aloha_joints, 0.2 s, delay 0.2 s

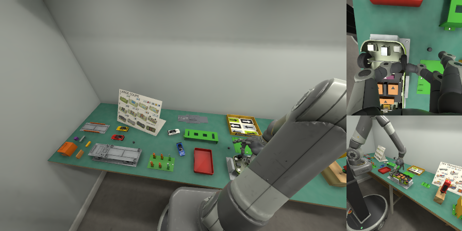R joints 43 25 -1 118 -1 53 -64, 400 -262 98, 1 21 -98, 100 -7 -1, 8, tips 0 -18 158, 30 95 176, 0 14 160, -30 94 176. Torso joints 741. Base. Camera 21 162 812, 70 5 -71, 8 -100 0
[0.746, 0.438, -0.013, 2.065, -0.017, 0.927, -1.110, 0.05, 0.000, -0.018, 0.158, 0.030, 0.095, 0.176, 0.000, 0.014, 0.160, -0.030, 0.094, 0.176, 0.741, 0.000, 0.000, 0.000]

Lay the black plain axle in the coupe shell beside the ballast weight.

[0.746, 0.438, -0.013, 2.066, -0.016, 0.924, -1.109, 0.10, 0.000, -0.022, 0.159, 0.030, 0.095, 0.176, 0.000, 0.018, 0.160, -0.030, 0.094, 0.176, 0.741, 0.000, 0.000, 0.000]
